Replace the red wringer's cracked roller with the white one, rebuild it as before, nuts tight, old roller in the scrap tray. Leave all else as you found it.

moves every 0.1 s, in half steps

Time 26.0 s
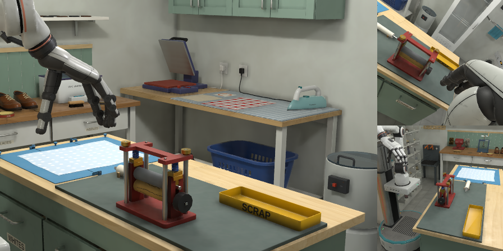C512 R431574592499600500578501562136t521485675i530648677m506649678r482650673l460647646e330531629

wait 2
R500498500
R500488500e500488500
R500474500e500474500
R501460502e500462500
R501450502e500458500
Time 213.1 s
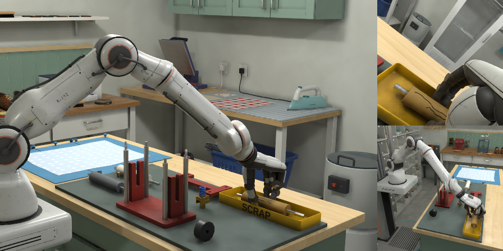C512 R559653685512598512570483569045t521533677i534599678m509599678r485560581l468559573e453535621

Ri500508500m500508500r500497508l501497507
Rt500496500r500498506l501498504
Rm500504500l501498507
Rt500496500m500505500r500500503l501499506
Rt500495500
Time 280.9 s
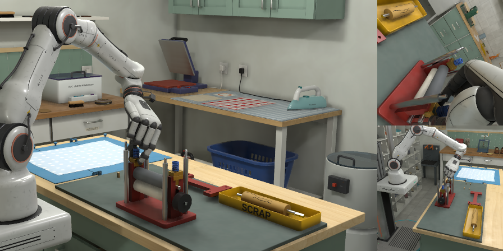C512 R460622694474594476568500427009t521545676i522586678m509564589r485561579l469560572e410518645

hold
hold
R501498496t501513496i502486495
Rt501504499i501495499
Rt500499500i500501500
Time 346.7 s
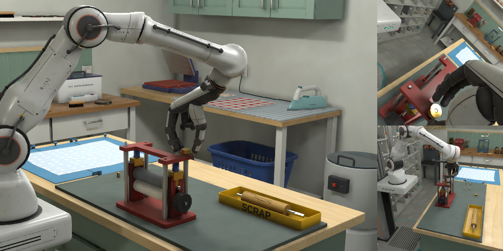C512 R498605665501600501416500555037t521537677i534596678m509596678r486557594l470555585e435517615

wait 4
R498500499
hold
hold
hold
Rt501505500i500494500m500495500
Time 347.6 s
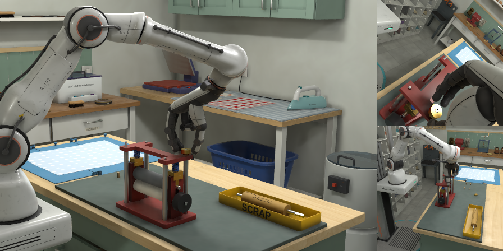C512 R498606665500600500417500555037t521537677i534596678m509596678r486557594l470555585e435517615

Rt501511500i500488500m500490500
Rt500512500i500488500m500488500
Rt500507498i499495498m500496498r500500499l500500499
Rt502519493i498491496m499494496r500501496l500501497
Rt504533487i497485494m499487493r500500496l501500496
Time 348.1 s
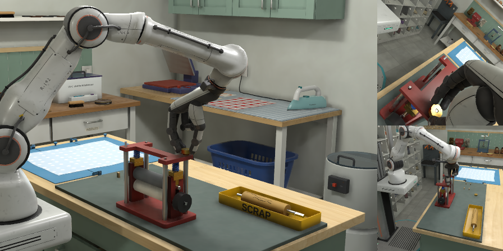C512 R498606665500600500417500555021t521545676i534587678m509588677r486557592l470556583e435518615

R498496499500504500500t504537485i497482493m499484493r500500496l501501496
R496496499500514500500t504537486i497480493m499483493r500500496l501501496
R496496499500530500500r500500496
R498496499500548500500r500501496l500501497
R498496499502566499500t505537485i496482493r500501496l500501497
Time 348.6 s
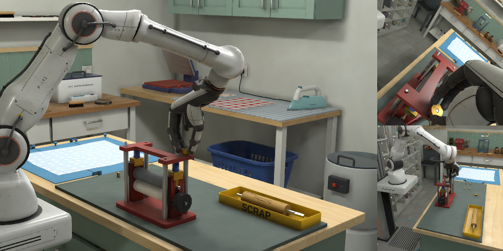C512 R498606665500600499430501572019t520547676i535586678m508587677r486557586l470557577e432514612

R498496499502586499500
R498494499502600499500m500483492r499501496l500501497
R499494498501602498500
R499494498503596495500
R500494500503586495500t506536485r500502498l500501498
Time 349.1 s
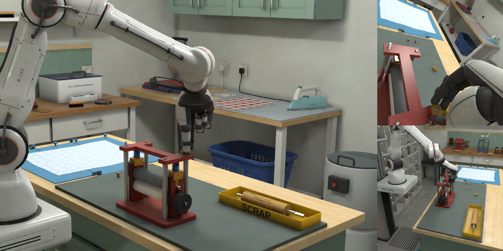C512 R498606665498600499509501600019t520547676i534586678m509587677r486559581l469559573e410504604

R500494500501576496500
R500494500501564498500
R500494500501556498500
R499494498501548496500
R499494498499544496500
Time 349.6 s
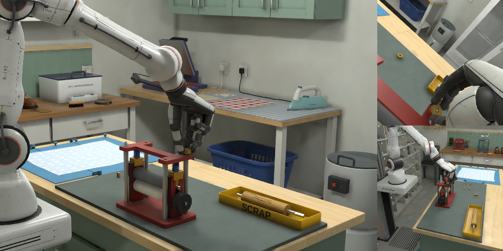C512 R498606665499600500564501577019t521547676i534586678m509587677r486560579l469560572e394501600

R502494499499542498500
R502494499499538498500
R502494499499536498500
R500494500500534500500
R500494500500534500500
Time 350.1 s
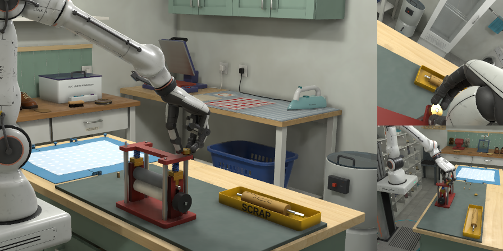C512 R497606665499600500587501549019t521547676i534586678m509587677r486560579l469560572e389501599

R500496500499534498500
R500496500499538498500
R500496500500540500500
R500496500500546500500
R499496498498554501500
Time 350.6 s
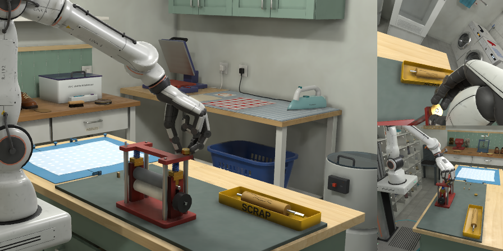C512 R498606665499600501599500515019t521547676i534586678m509588677r486560579l469560572e389501599

R501496498498564501500
R502496499498578501500
R499496498498584501500
R499496498498568501500
R499498498496550501500
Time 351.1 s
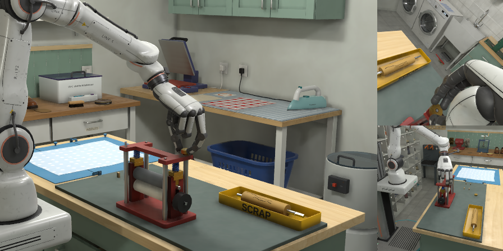C512 R498606665500600501587500451019t521547676i534586678m509588677r486560579l469560572e398502609

R499498498496544501500
R499498496498542501500
R499498496499542502500
R499498496499542502500
R499498496499542502500
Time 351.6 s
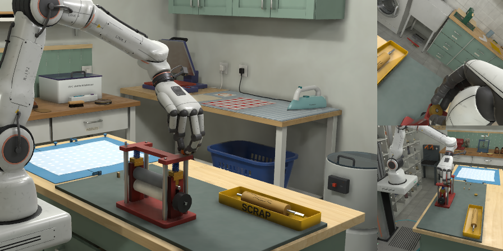C512 R498606665500600500562500421019t521547676i534586678m509588677r486560579l469560572e407505618

R499498496498542501500
R499498496498542501500
R497498497501542502500
R496498495501542502500
R496498495501542502500
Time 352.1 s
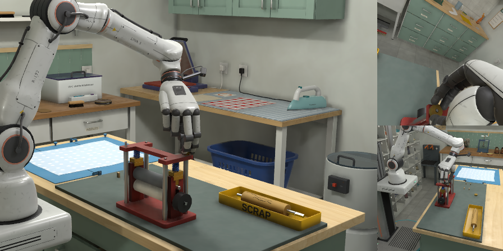C512 R498606665500600500526500404018t520547676i534586678m509588677r486560579l469560572e415510626

R497498497499542502500
R497498497499542502500
R495500495499542502500t508535486i496482493m499481491r499501500
R495506497501542502500t504525490i497485495m499484493
R496508499501542502500t505527489m499484493
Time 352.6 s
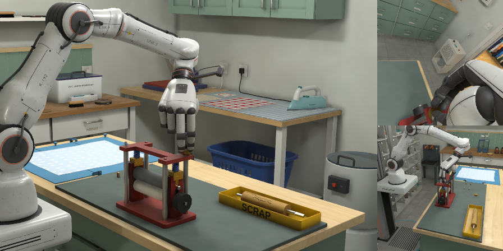C512 R499605665501600500488500401006t519556673i533579676m509586677r485561579l469560572e424516631

R493508498499542502500
R494508500499542504500
R492508500501540504500
R492508500503542503500
R492508500501542504500t508524490i498491496
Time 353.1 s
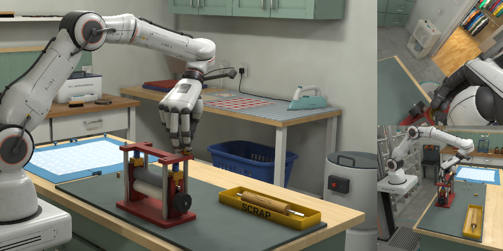C512 R499605665501600500452500413004t516557673i533577676m509587677r485561579l469560572e431521633

R492508502501544504500t508523491m499485494
R492508502501542502500t509522492i498493497
R492508502502532501500t509521492m498485494
R492508502503520503500t510520492m498486494
R498498499500500500500t511519493i498495498
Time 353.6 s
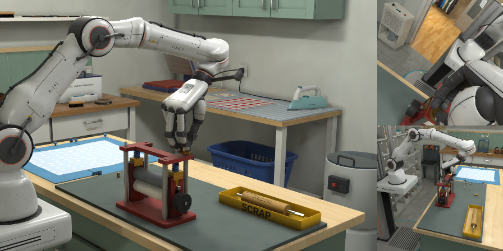C512 R499605664501600500428501431003t512557673i533576675m509587677r485561579l469560572e436525632

hold
hold
hold
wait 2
Rt510514495i499497498m500489495r500500501l501499502
Rt509500500i500507501m500498498r500500505
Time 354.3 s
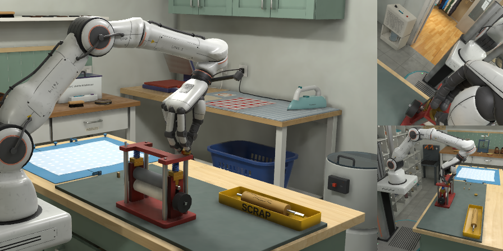C512 R499605664501600499430500429004t513557673i533577675m509587677r485561580l469559572e436524632

Rt509485503i501516502m500506500r500497511l502496508
Rt508481504i501518503m500509501r500497511l501498506
Rt504479504i501514502m500509502l500499505
Rt501489502i500505501r500499504l500500502
Rt500498500m500501500l500500502
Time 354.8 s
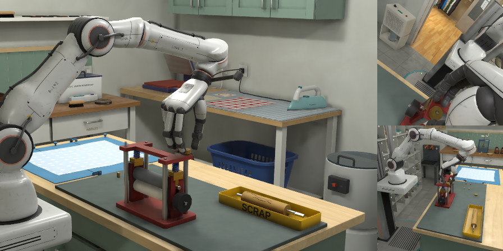C512 R499605664501600499430500429040t522535677i534597678m509596678r486557592l469556580e436524632

Ri500499500l501500502
R498500501500496500500l501500502
R498500501500488500500l501500502
R498500501500474500500l500500502
R498498499500462500500l500499502
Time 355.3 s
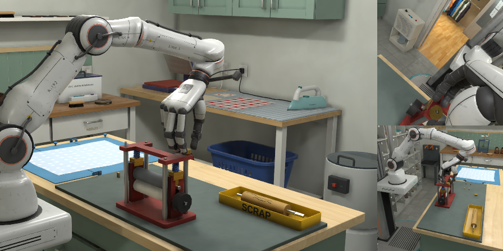C512 R499605665501600500440500420038t522537677i534596678m509596678r486557594l470556584e434524633

R496500499499446498500
R496500501498426499500
R494500502498416499500
R496500501498412499500
R496500499499422498500
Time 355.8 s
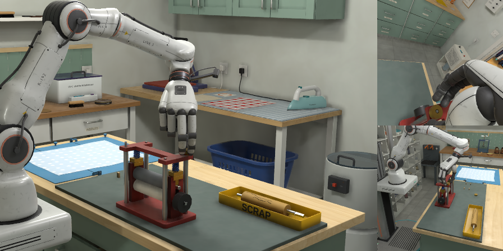C512 R499606665501600499508499400038t522537677i534596678m509596678r486557594l469555585e421514630

R496498501500440500500
R498498501500464500500
R498500499499486498500
hold
hold
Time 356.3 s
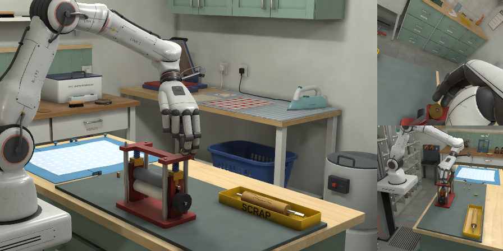C512 R498606666502600499531499405038t522537677i534596678m509596678r486557594l469555585e414510625

hold
hold
hold
R501496496
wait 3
R498500499501500502500t500503500i500496500m500496500
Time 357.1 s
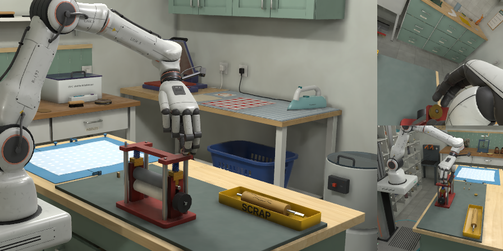C512 R498606665502600499530499405038t522537677i534596678m509596678r486557594l469555585e414510625

R500502500501498502500t500509500i500490500m500491500
R500500500501498502500t500512500i500487500m500488500
R499500498501502502500t500511500i500494500m500495500
R498498499500512500500t500499500m500498499
R498500499500522500500t501513495i498492497m500492496r500500498l501501498
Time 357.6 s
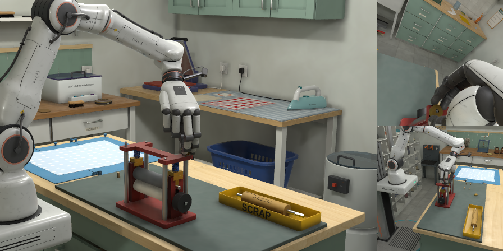C512 R499606665500600500527500404022t521545678i534587679m509589679r486557594l469555585e415511626

R498500499500528500500t503527489i497485494m499485493r500500496l501501496
R498500499500530500500t504530489i497484494m499485493r500500496
R498498499500532500500t505528491r500500496l501501496
R497498497501534502500t507531489i496484495m499483493r500500496l501501496
R495498497501534502500t509534487i496482494m499481492r500501496
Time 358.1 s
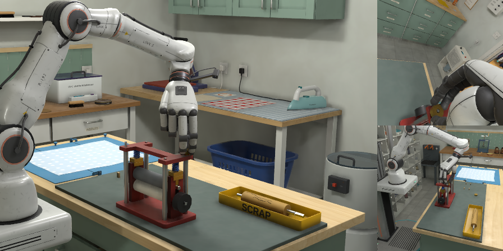C512 R499606665500600499500499400018t516547676i534584678m509588678r486557588l470557579e422515630

R495498497500534500500t511537485i496482493m499480491r500501496l500501497
R493498498500534500500t513537486r500501496l500501497
R494498500501534502500t514537485r500501496l500501497
R494500500502536501500
R494498500502536501500t516537485m499479490r500501497l500501497
